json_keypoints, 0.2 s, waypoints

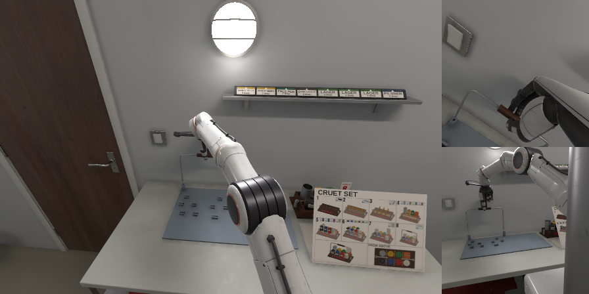R 864 311 269, 16 0 -99, 99 0 16, 14, tips 21 47 176, 33 82 178, 8 82 178, -14 60 80, -31 60 72. Base. Camera 33 166 785, 87 7 -49, 8 -100 0
{"arm": {"points": [845.4, 311.3, 387.4, 847.6, 310.8, 266.3, 880.9, 310.9, 271.6], "thumb": [21.5, 46.9, 176.1], "index": [33.2, 82.1, 177.6], "middle": [8.4, 81.9, 177.7], "ring": [-14.4, 59.9, 79.8], "little": [-31.2, 59.5, 72.1]}, "base": [0.0, 0.0, 0.000]}

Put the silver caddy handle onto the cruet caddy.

{"arm": {"points": [845.1, 310.1, 402.4, 854.1, 309.5, 282.3, 873.9, 309.6, 285.5], "thumb": [24.7, 75.5, 165.4], "index": [30.6, 66.7, 171.9], "middle": [7.7, 67.4, 170.8], "ring": [-14.7, 60.3, 79.6], "little": [-30.6, 59.5, 71.9]}, "base": [0.0, 0.1, 0.000]}
